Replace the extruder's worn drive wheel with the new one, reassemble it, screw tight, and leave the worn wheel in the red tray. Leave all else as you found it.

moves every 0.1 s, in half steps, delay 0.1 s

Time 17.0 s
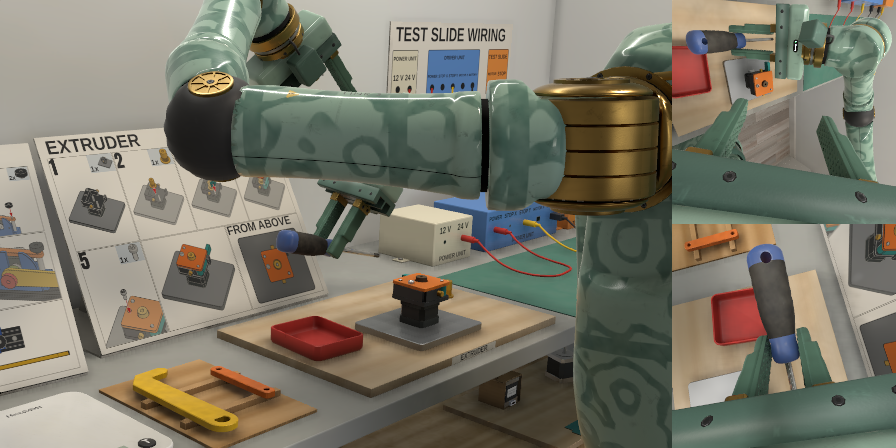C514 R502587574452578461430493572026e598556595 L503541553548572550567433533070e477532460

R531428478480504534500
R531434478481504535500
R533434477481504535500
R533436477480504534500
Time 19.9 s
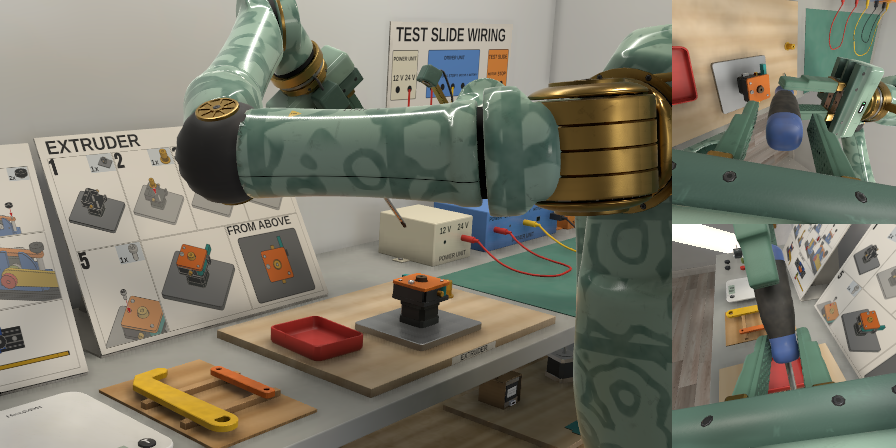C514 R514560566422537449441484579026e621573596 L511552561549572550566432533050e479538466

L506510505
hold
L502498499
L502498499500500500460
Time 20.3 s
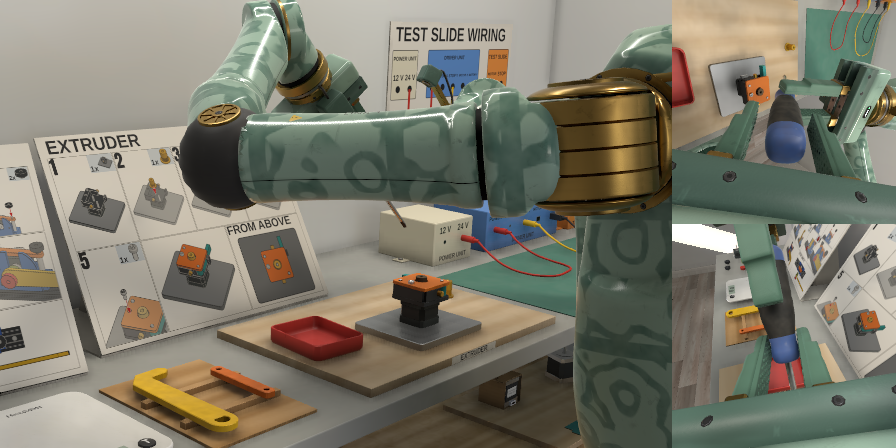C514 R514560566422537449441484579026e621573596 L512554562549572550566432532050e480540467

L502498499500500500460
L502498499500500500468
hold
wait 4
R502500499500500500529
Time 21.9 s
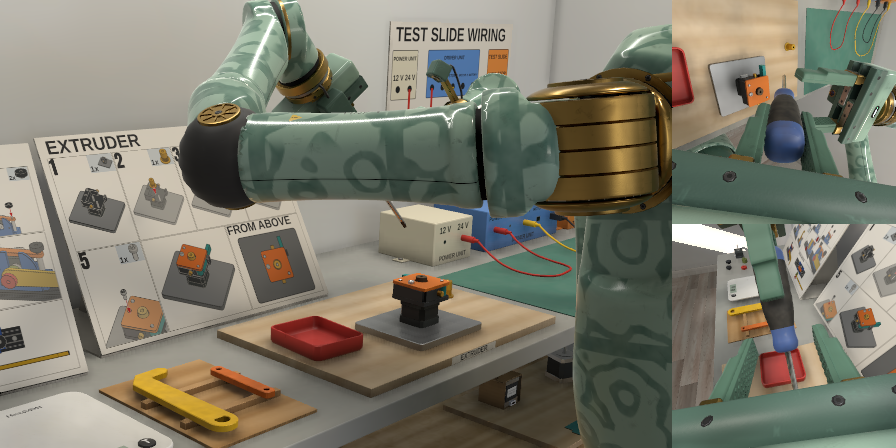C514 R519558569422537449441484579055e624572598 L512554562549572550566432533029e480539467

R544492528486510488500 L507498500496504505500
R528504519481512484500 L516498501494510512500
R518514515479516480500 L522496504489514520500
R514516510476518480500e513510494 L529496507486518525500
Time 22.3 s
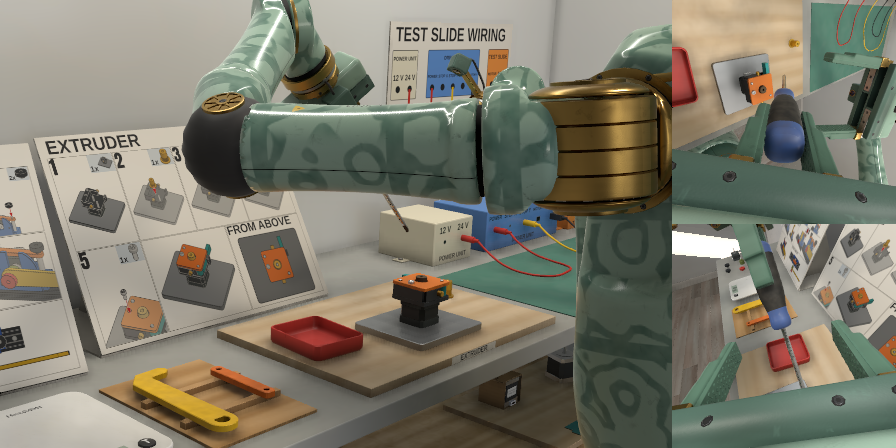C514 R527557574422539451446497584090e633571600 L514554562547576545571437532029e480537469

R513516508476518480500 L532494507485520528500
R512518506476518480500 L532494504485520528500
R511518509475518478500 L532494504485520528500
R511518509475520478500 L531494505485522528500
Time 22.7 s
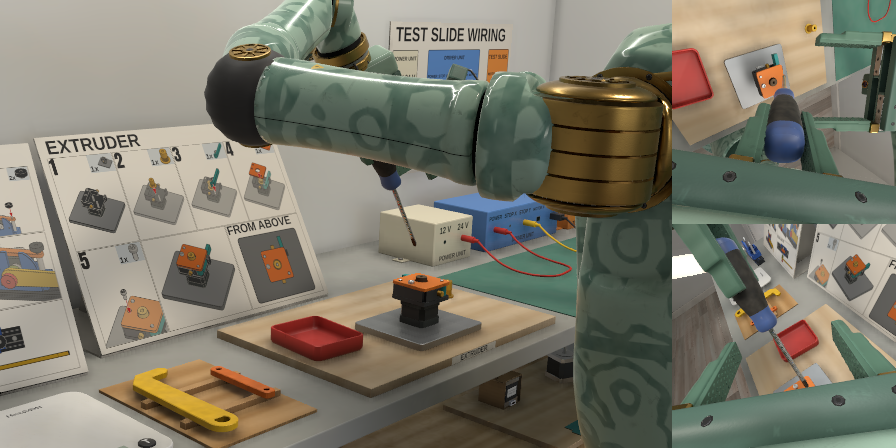C514 R529561576422543455459520589090e635572599 L520553564536588530586456526029e484527478

R513520508478520479500 L532494507483522529500
R513518508478518479500 L531492505483520529500
R513518508476518480500 L531492505485520528500
R513518508476518480500 L529492507485522528500
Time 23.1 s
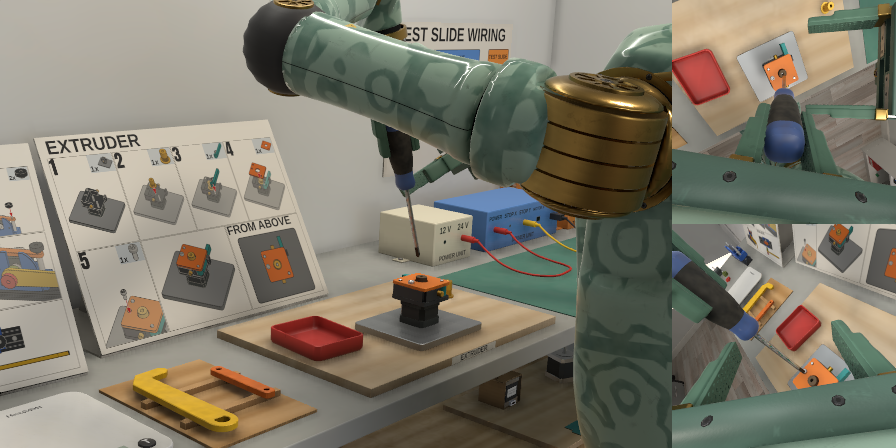C514 R532565579423547458476540588090e638573599 L526552565521597514596477516029e491515489

R512518506476518480500 L529492507485522528500
R512518506478518479500 L526496506488524525500
R512518506477518477500 L519504503492532520500
R512518506475518478500 L513508501494534512500
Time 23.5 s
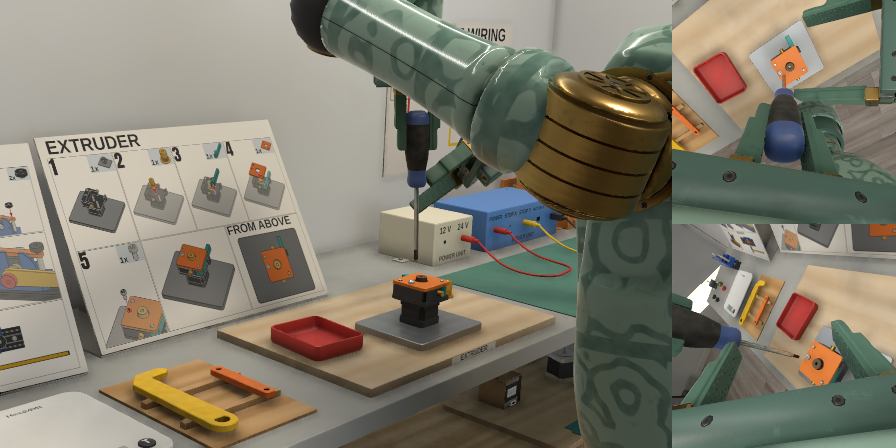C514 R534569580425552459495557582091e640573598 L531551567503600502600497501029e502506498

R511518509476520480500 L507506500498534504500
R513518508478520479500 L502504499500530500500
R512518506478518479500 L500502497500530500500
R512518506475518478500 L502502499500530500500
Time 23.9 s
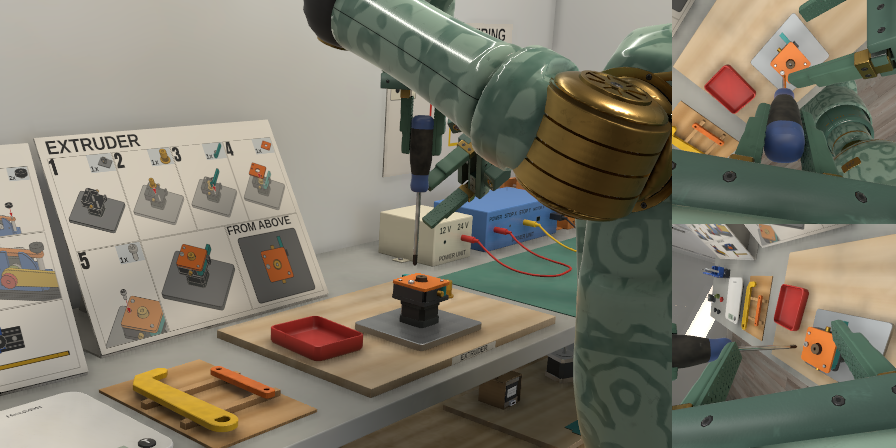C514 R537573582428556460515569570090e641573598 L533553567500600500597500477029e505504500

R513518508475518478500 L500502500500528500500
R513518508476518480500 L500502500500546500500
R512518506478518479500 L499500498501576502500
R513518505478518479500e501506494 L502498499501600502500
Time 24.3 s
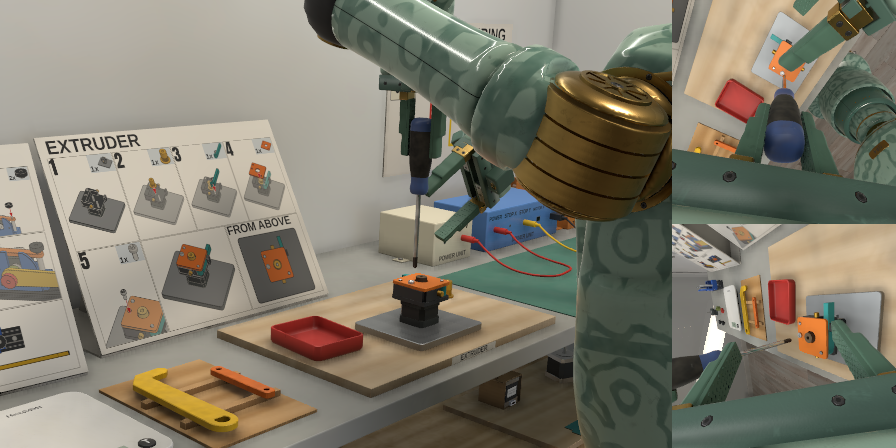C514 R539577584431560459535577554090e642574598 L532554567500600500586500449029e505504500

R513516505476518480500 L502498499500608500500
R513518505476518480500 L500498500500608500500
R512518506478518479500 L500498500500608500500e502496499
R511514505483516483500 L499498498498608501500
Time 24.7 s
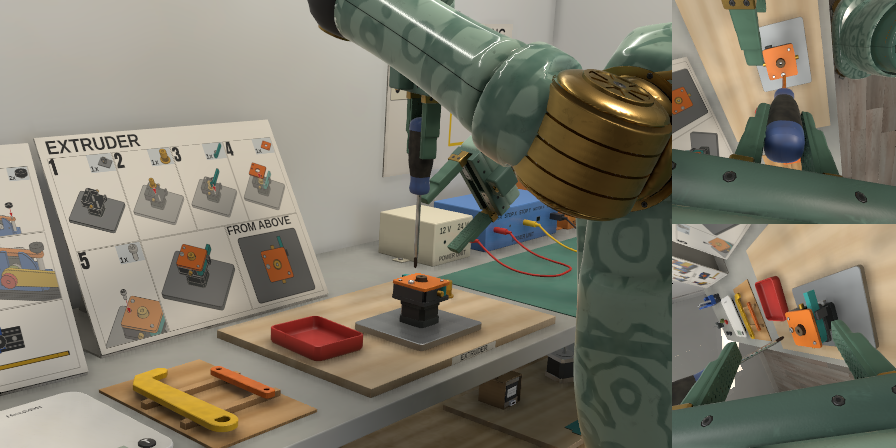C514 R542581585435563457552578535090e643575597 L532554567500600500527500404029e506502499

R508508504486510488500 L502498499498610501500
R506504501493506493500 L502498499501608502500
L502498499501604502500
R502500499500500500500 L499498498500586500500
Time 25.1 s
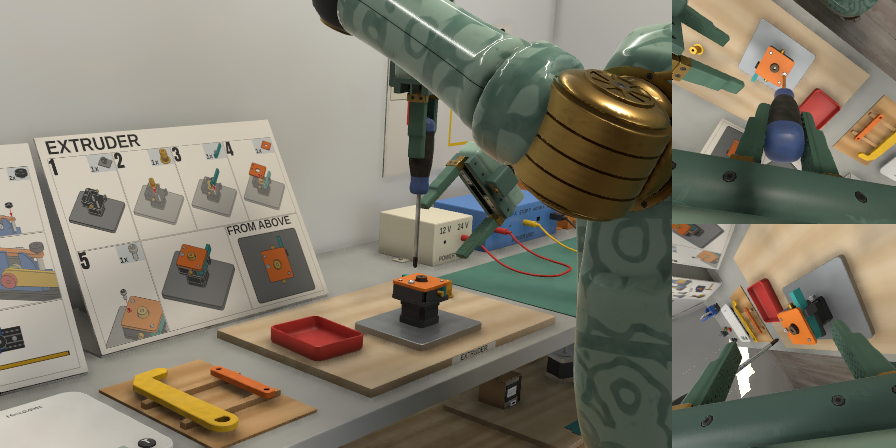C514 R543583586437565456561575524090e643575597 L532553567500600500451500413029e507500499

L502498499500562500500
R500500500 L502498499500536500500
hold
L500498500500504500500
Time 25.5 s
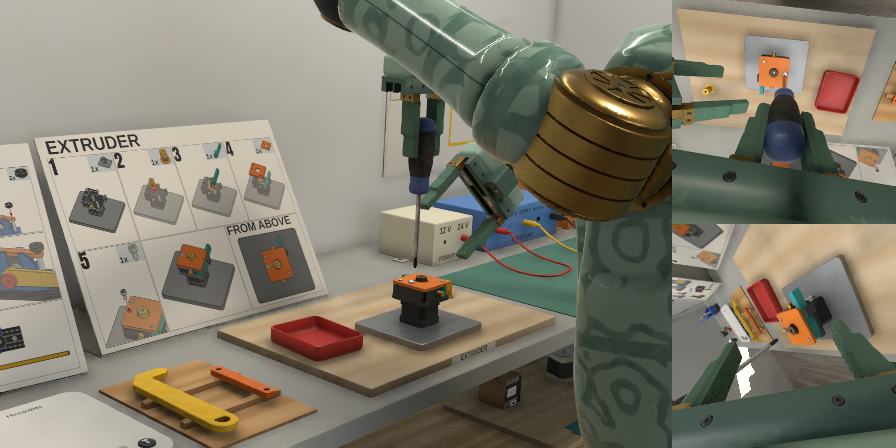C514 R543583586437564456561576525090e643575597 L532553567500600500421500438029e507499499

hold
hold
hold
L498512497500502500500
L496526498501504502500
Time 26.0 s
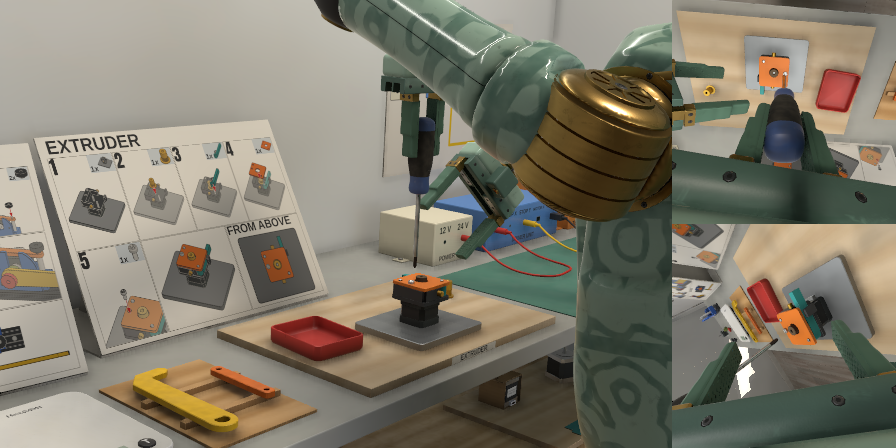C514 R543583586437564456561576525090e643575597 L532553567500600500421500439029e507499499

L494524499
L497514500
L500506500
L502506499
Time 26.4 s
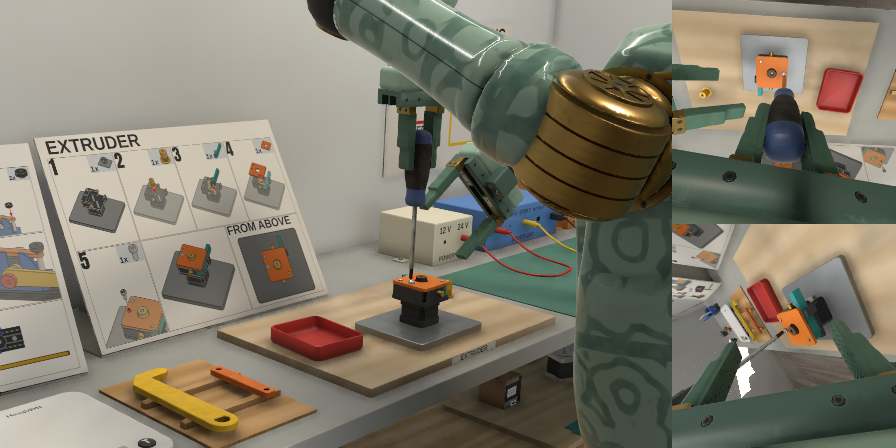C514 R543583586437565456561576525090e643575597 L531558567500600500420500440029e506502499

L502506499500494500500
L499506498500482500500
L499504498500450500500e494514502
L499504498499416498500
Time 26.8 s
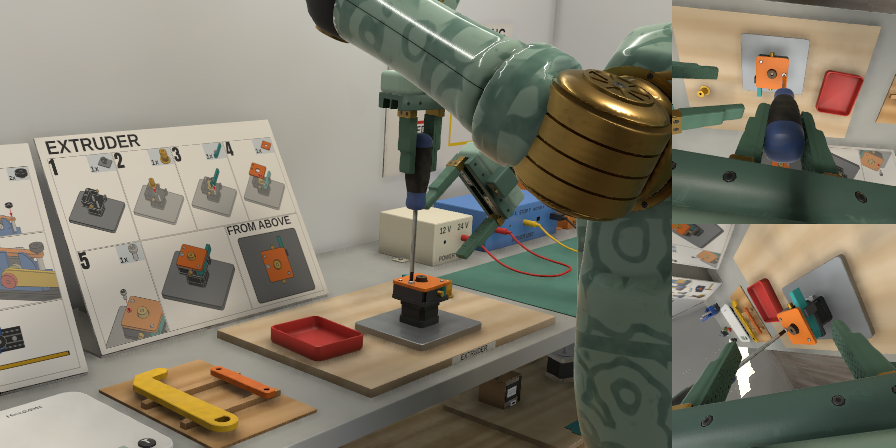C514 R543583586437564456561576525090e643575597 L532559567500600500423500436029e506502499

L499504498499396498500
L500504497499392498500
L500504497500392500500
L502504499500392500500
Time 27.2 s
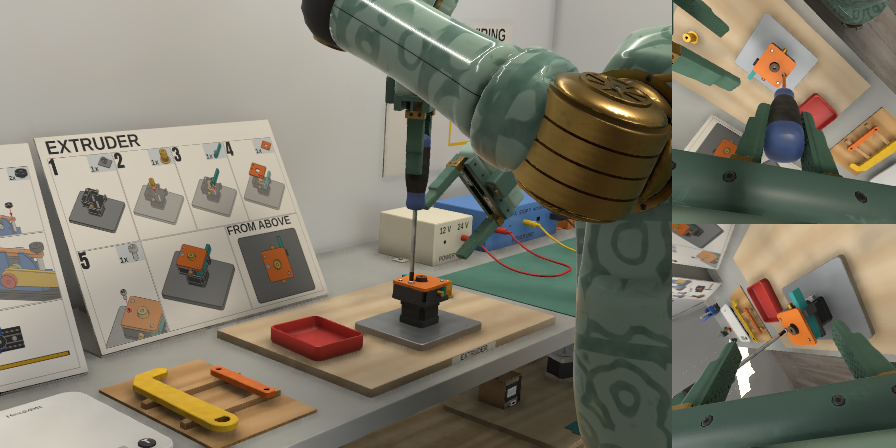C514 R543583586437565456561576525090e643575597 L532559567500600500479500402029e505504500

L502504499499392498500
L502504499499392498500
L500504497502390499500
L500504497502390499500
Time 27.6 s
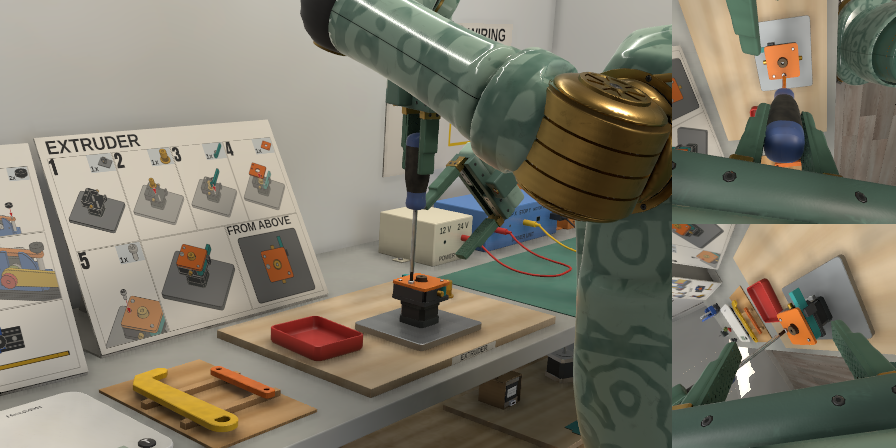C514 R543583586437565456561576525090e643575597 L532559567500600500553500415029e505506500

L500504500499392498500e495522503
L501504502499392498500
L502504499499392498500
L502504499502392499500
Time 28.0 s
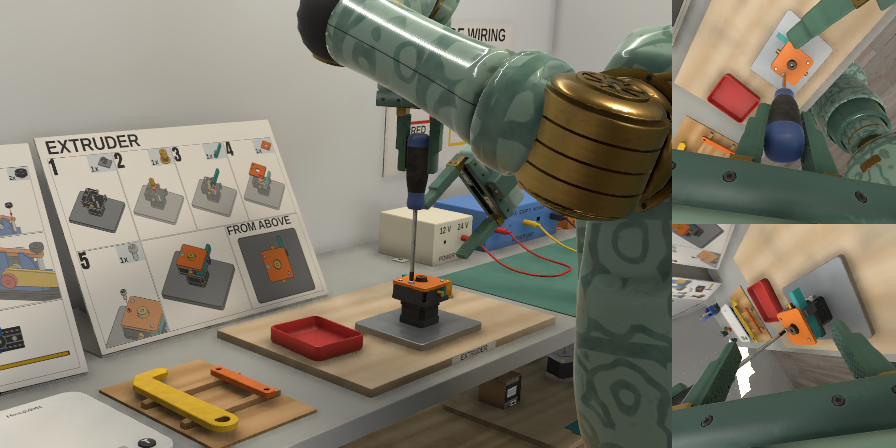C514 R543583586437564456561576525090e643575597 L532559567500600499597500476029e504508500

L500504500502392499500
L500504500502392499500
L500504500500392500500
L500506500500392500500
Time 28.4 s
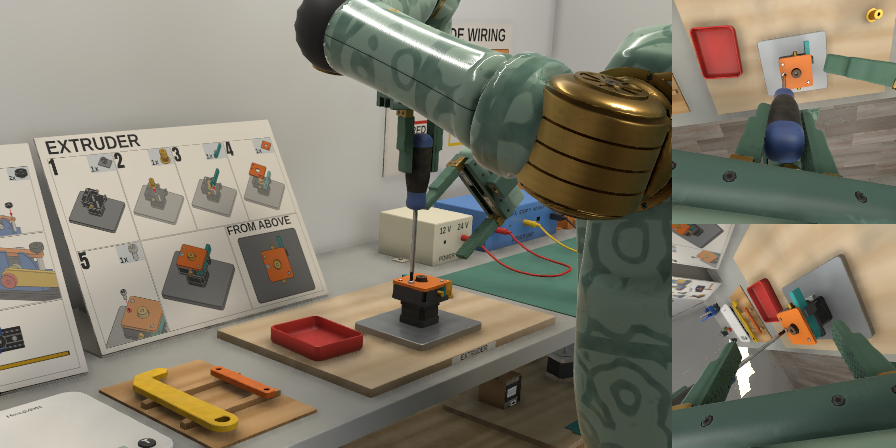C514 R543583586437564456561576525090e643575597 L532559567500600500586500550029e503511501

L500506500500392500500
L498506501502392499500
L498506501502390499500e496526505
L498506501500390500500
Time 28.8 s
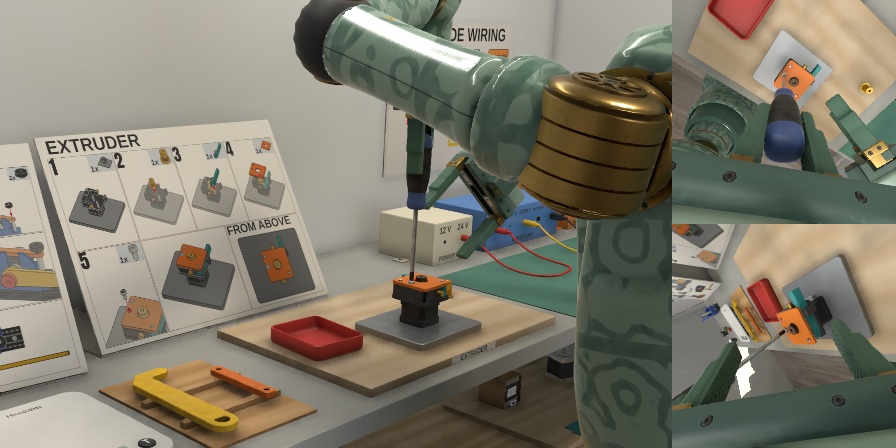C514 R543583586437564456561576525090e643575597 L532559567500600500527500596029e503513501

L498506501500392500500
L497506500502392499500
L497506500502392499500
L497506500500396500500
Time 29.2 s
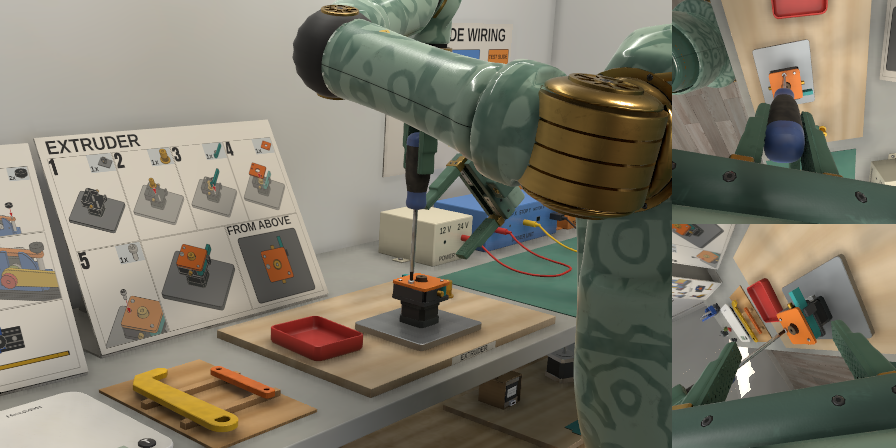C514 R543583586437564456561576525090e643575597 L532559567500600500452500588029e503517502

L498506501500416500500
L498504501500444500500
L499500498
L499494498500502500500
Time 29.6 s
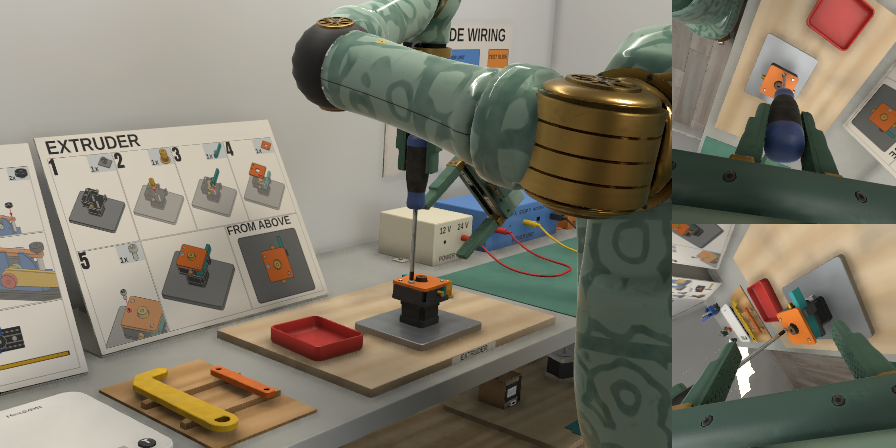C514 R543583586437564456561576525090e643575597 L532559567500600500411500546029e503520503

L500490500501522502500
L502490499500538503500e504494502
L502494499500566503500e503494500
L502498499500590500500
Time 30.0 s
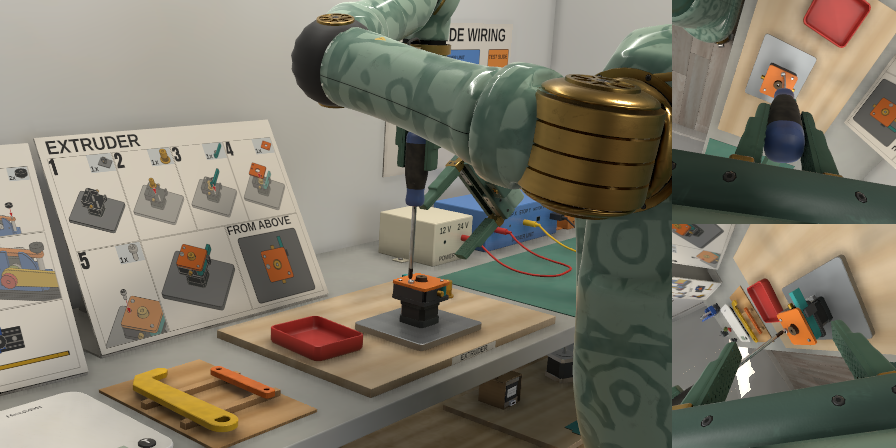C514 R543583586437564456561576525090e643575597 L532557567500600500418500557029e503519503

L502498499500602500500
L502498499500606500500
L500498500501606502500
L499498498501606502500
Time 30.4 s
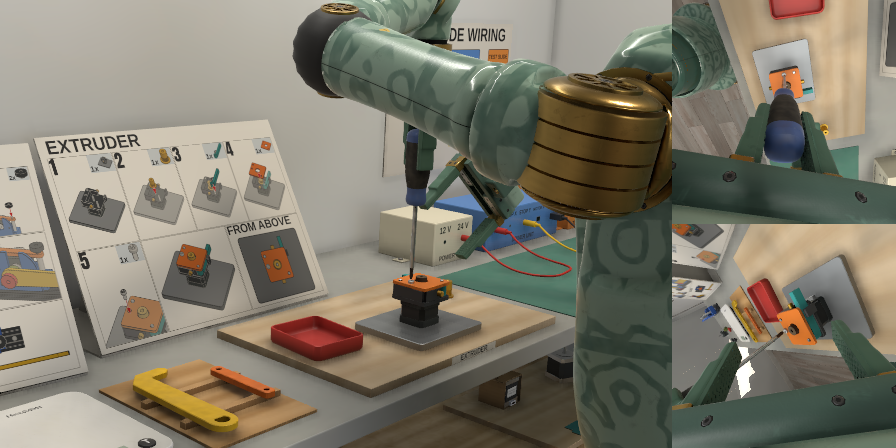C514 R543583586437565456561576525090e643575597 L532557567500600500474500596029e503516502

L500498497500606500500
L502496499500604500500
L502498499500604500500
L502498499501606502500
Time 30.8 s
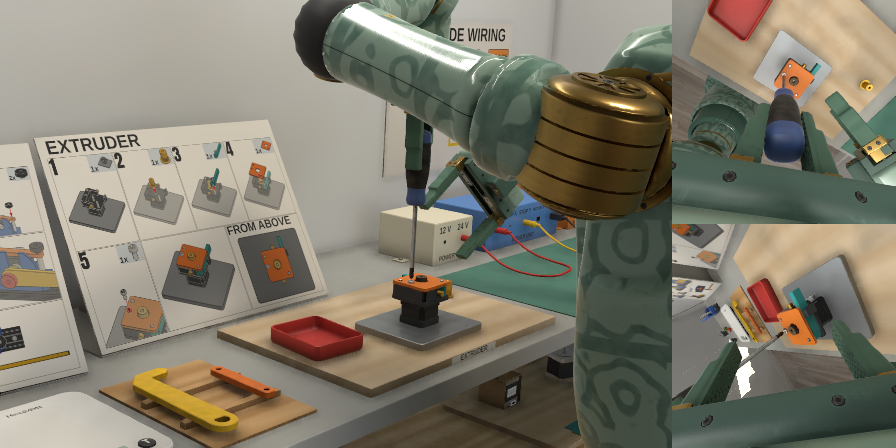C514 R543583586437564456561576525090e643575597 L532557567500600500547500588029e503512501

L500498497501606502500
L500498497501606502500
L500498497500606500500e503490500
L500498500498606501500
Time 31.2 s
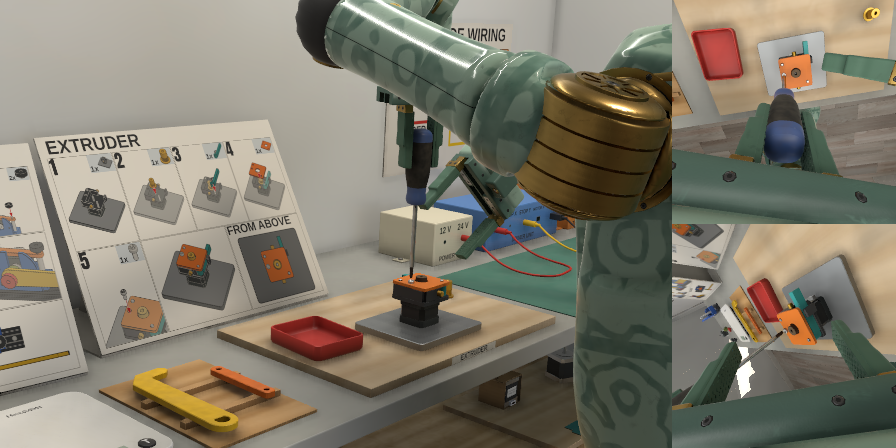C514 R543583586437564456561576525090e643575597 L532557567500600500595500531029e504508500

L500498500500606500500
L500498500501606502500
L500500497501606502500
L500498497500606500500
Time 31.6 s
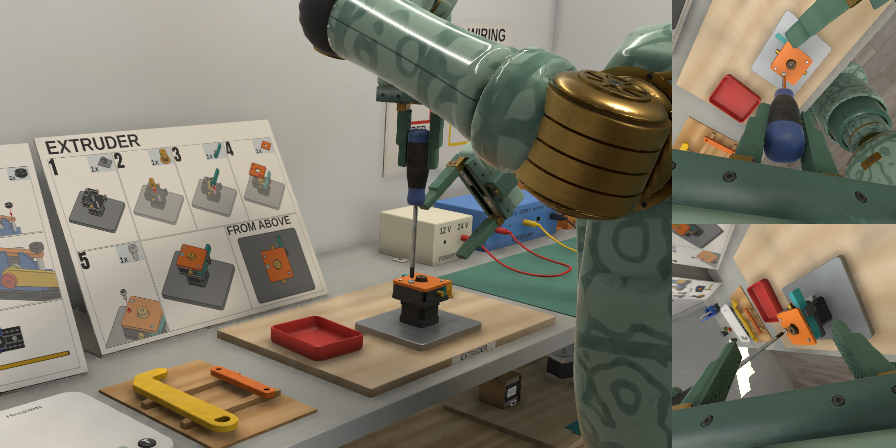C514 R543583586437564456561576525090e643575597 L532557567500600500590500456029e504506500

L499498498500606500500
L500498500500606500500e504494502
L502500499500606503500
L502498499500606503500
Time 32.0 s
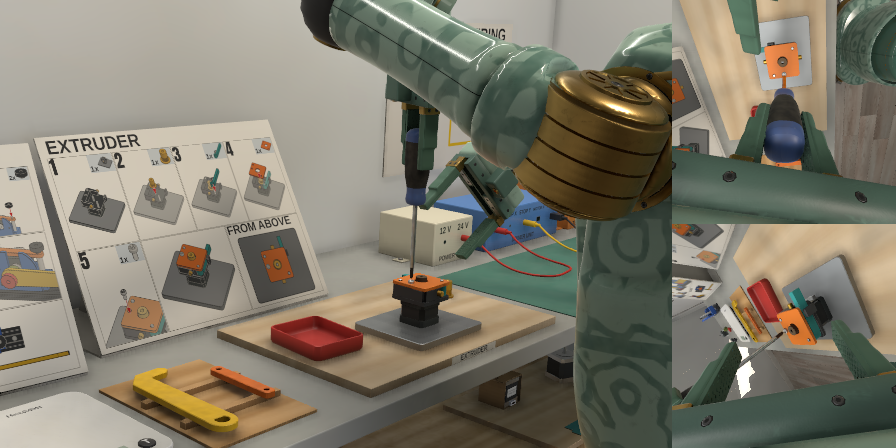C514 R543583586437564456561576525090e643575597 L532557567500600500535500406029e505504499

L500496500500608500500
L500498500500600500500
L500500500500564500500
hold
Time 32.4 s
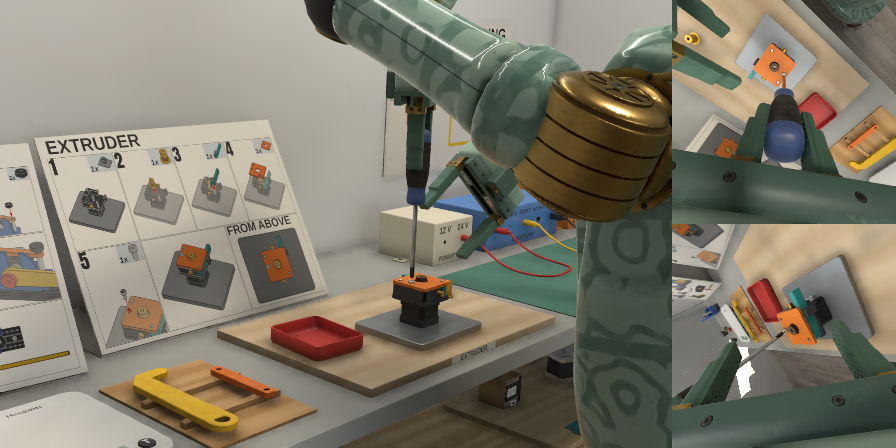C514 R543583586437564456561576525090e643575597 L532557567500600500461500408029e506502499

hold
L500498497500500500500
hold
hold
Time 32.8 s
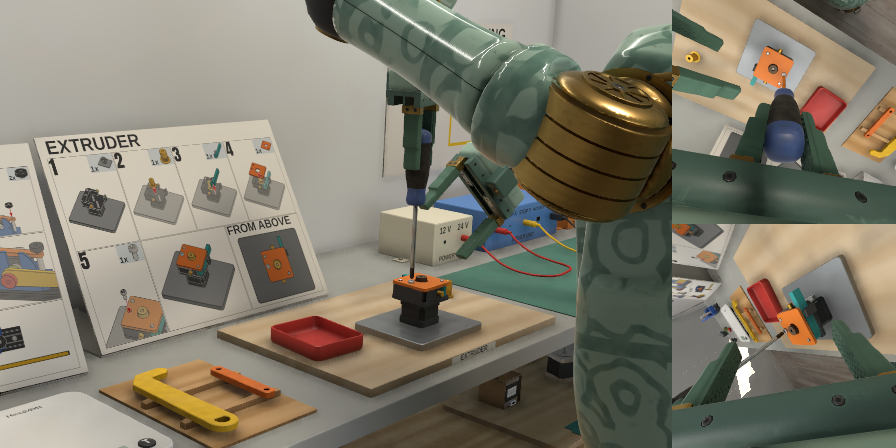C514 R543583586437564456561576525090e643575597 L532557567500600500451500413029e506502499

L500500500
hold
L500504500
L500506500
L502506499500494500500
L500506497500482500500
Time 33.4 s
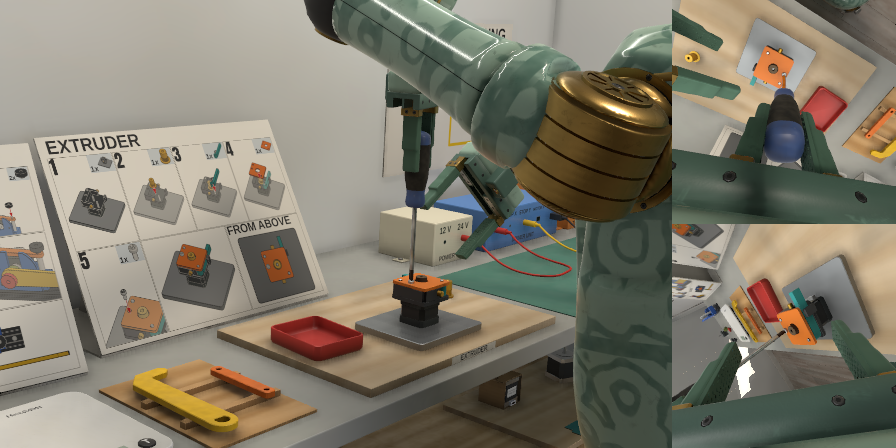C514 R543583586437565456561576525090e643575597 L531558567500600500451500413029e506503499

L500504497500450500500
L499502498500416500500e494514502
L500502500500398500500
L500502500500394500500
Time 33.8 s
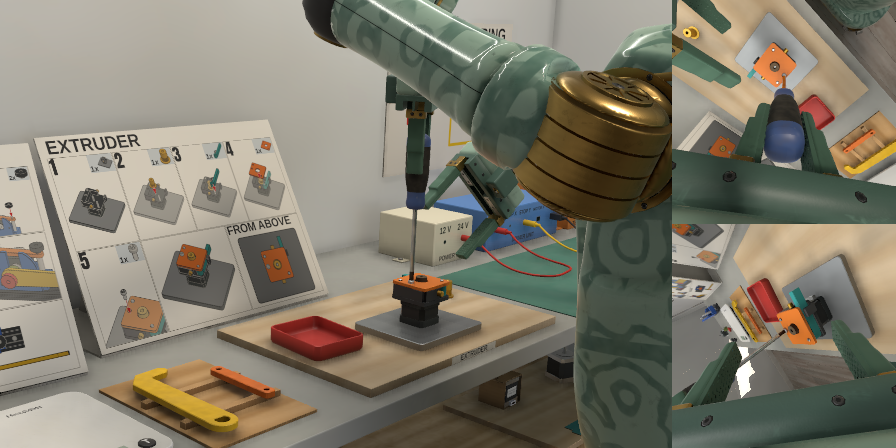C514 R543583586437564456561576525090e643575597 L532559567500600500483500401029e505504499

L500502497500394500500
L500502497500392500500
L499502498500392500500
L500504500500392500500
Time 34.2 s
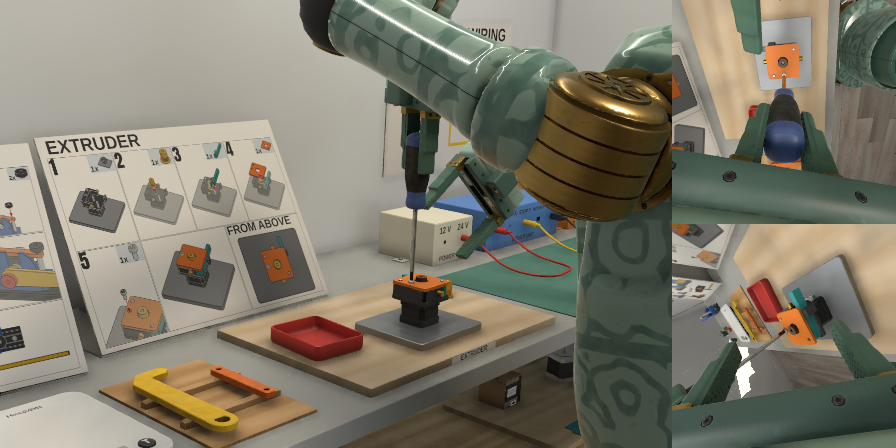C514 R543583586437564456561576525090e643575597 L532559567500600500556500417029e504506500

L500504500500394500500
L500504500500394500500
L500504500500394500500e494522502
L500504500500392500500
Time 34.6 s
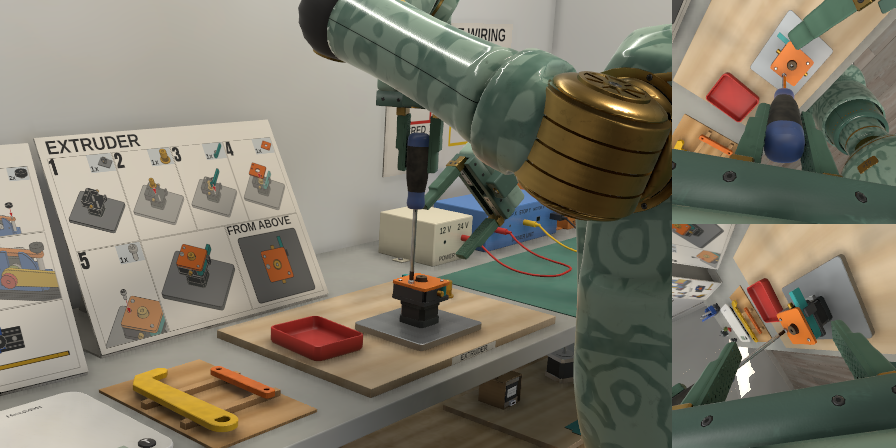C514 R543583586437564456561576525090e643575597 L532559567500600500598500478029e504507500

L500504500502392499500
L500504500502392499500
L500504500502394499500
L500504500500392500500
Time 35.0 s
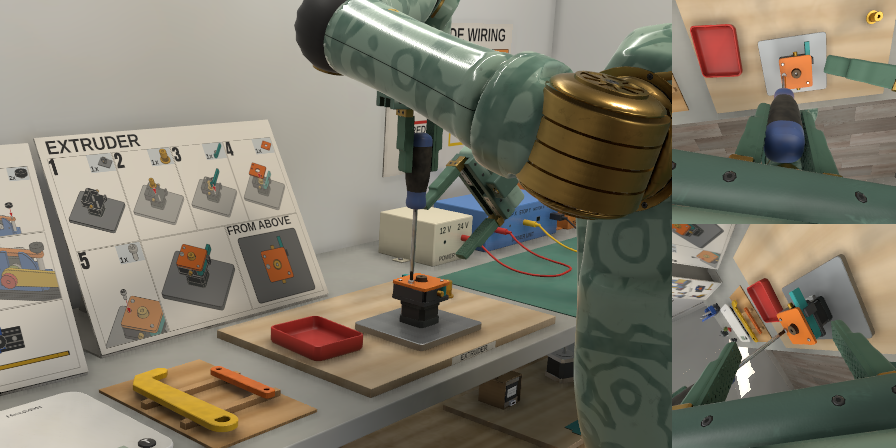C514 R543583586437565456561576525090e643575597 L532558567500600500585500552029e503511501

L500504500500392500500
L498504501500394500500
L498504501500394500500
L498504501500392500500e498524504
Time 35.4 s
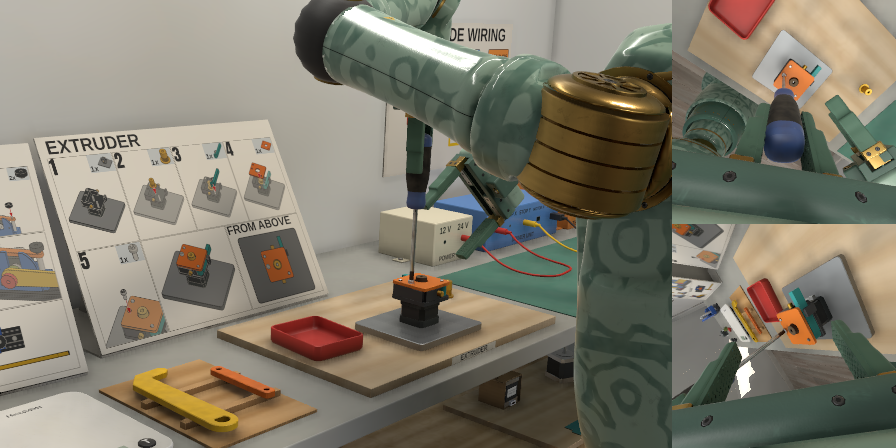C514 R543583586437564456561576525090e643575597 L532558567500600500526500597029e503513501

L497504500500392500500
L497504500502392499500
L497504500500392500500
L497504500500396500500
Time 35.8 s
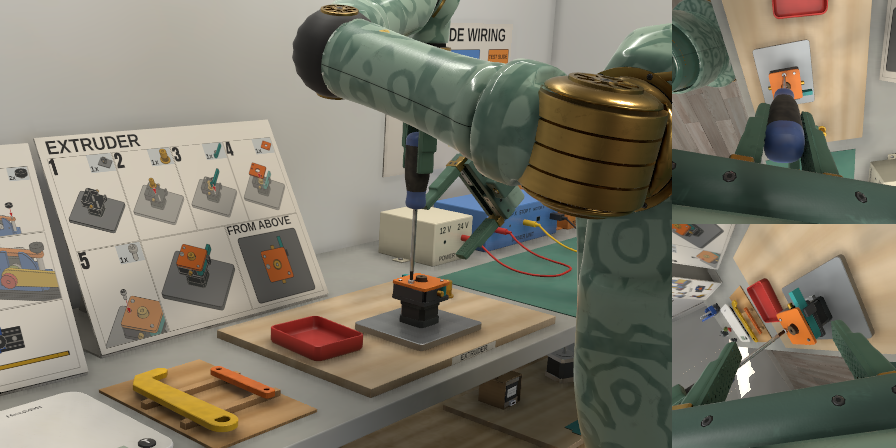C514 R543583586437564456561576525090e643575597 L532558567501600500452500588029e503517502

L498504501500418500500
L499504498501444502500
L499498498501476502500
L499492498501502502500
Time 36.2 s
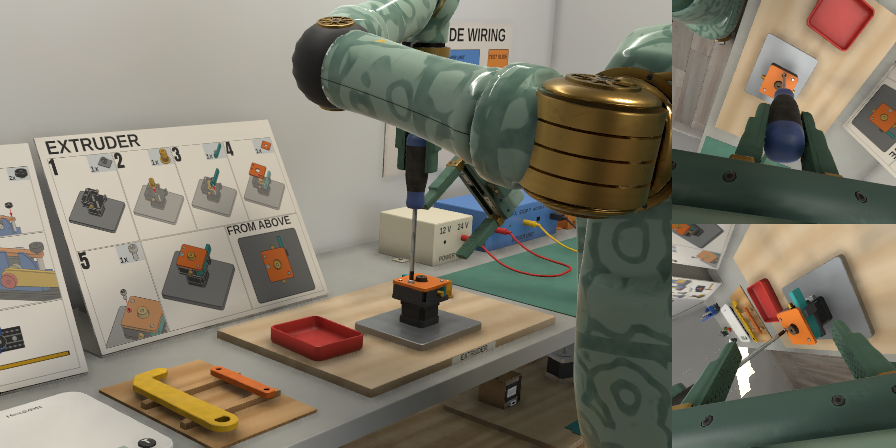C514 R543583586437564456561576525090e643575597 L532558567501600500411501546029e503520503

L498488501500522503500
L500490500500538503500
R502498499 L502494499500566500500e500490497
L502496499500592500500
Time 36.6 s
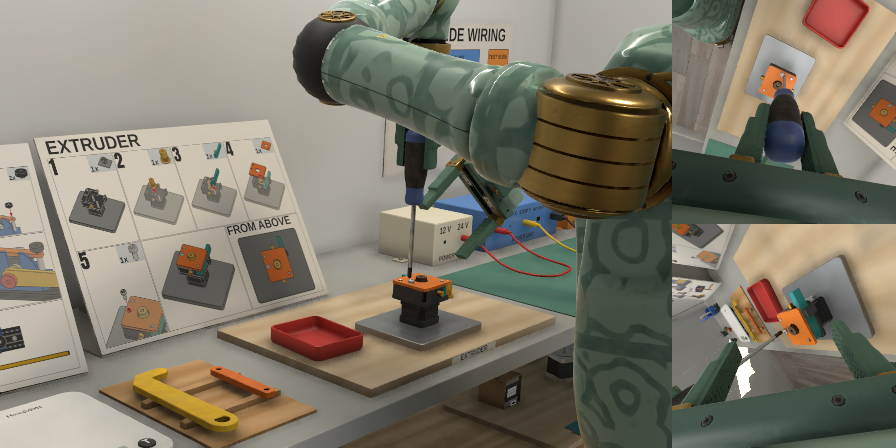C514 R543583586437564456561576525090e643575597 L531557567500600500417500556029e503518503

L502498499500604500500
L502500499501604502500
L502498499501604502500
L500498497500606500500
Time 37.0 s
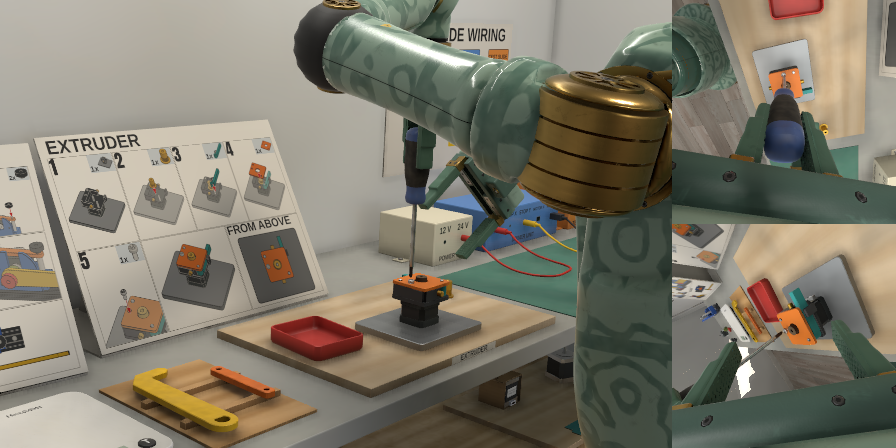C514 R543583586437564456561576525090e643575597 L532557567500600500473500596029e503515502

L500498497500606500500e500486497
L499498498501606502500
L500498500501606502500
L502498499501606502500
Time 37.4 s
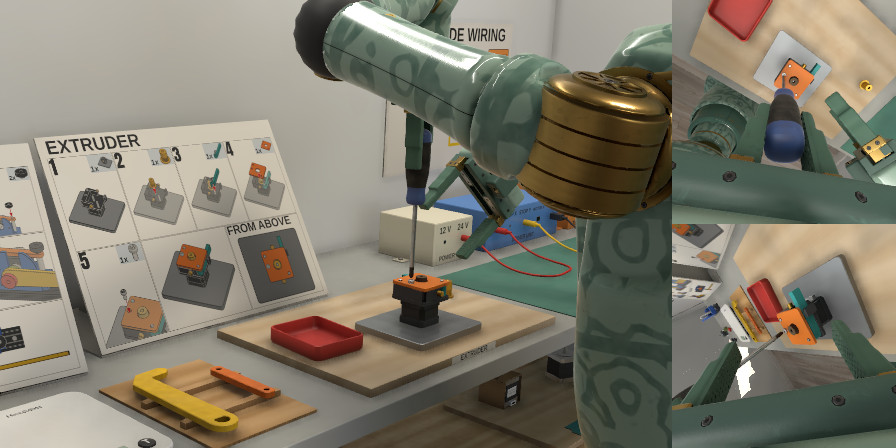C514 R543583586437564456561576525090e643575597 L532557567500600500547500588029e503512501

L503498498500606500500
L500498497500606500500
L500498500500606500500e502494499
L500498500501606502500
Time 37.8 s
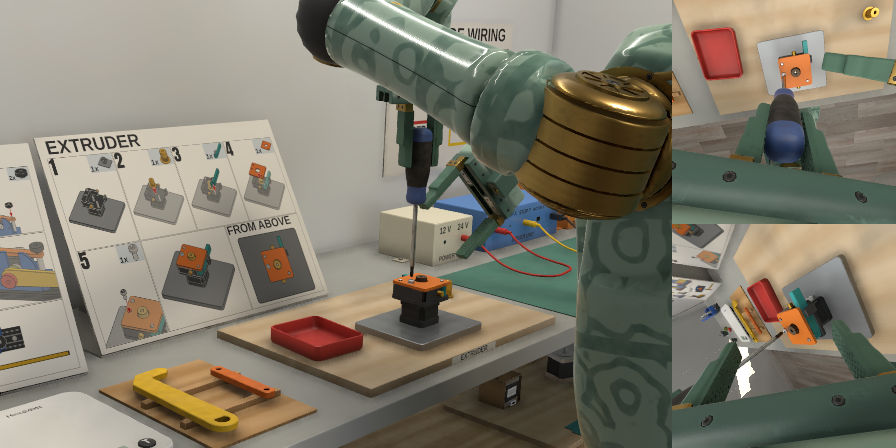C514 R543583586437564456561576525090e643575597 L532557567500600500595500531029e504508500

L502498499501606502500
L500498497501606502500
L500498497498606501500
L499498498498606501500
